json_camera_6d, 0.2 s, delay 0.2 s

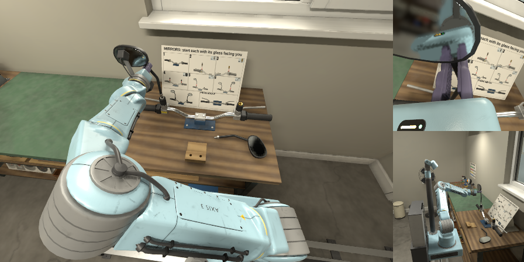R -178 -237 578, 13 -81 58, 86 -20 -47, 10. Base. Camera 648, 0 -58 -81
{"arm": {"position": [-0.178, -0.237, 0.578], "rotation": [-0.500, -0.556, -0.664, 0.856, -0.204, -0.474], "gripper": 0.010}, "base": [0.000, 0.000, 0.000]}

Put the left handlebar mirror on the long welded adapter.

{"arm": {"position": [-0.178, -0.236, 0.589], "rotation": [-0.498, -0.556, -0.666, 0.858, -0.202, -0.472], "gripper": 0.000}, "base": [0.000, 0.000, 0.000]}
